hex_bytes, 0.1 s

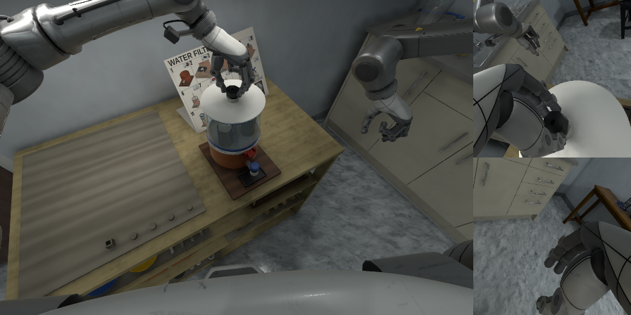R 419 463 406, 0 100 0, 91 0 -42, 42, tips 14 22 134, 26 79 135, 7 80 135, -11 44 71. L -13 353 466, 0 100 -1, -99 0 16, 28, tips 15 -29 133, 26 -72 135, 7 -74 135, -11 -43 66. Base. Head -6 55. Camera 668, 0 83 56, 100 0 0

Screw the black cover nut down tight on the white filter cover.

8008008008008008009838008008008008008008008008008008008008017FB80180380992EE0C8008008008008008008008008008007F37E8800800800800800
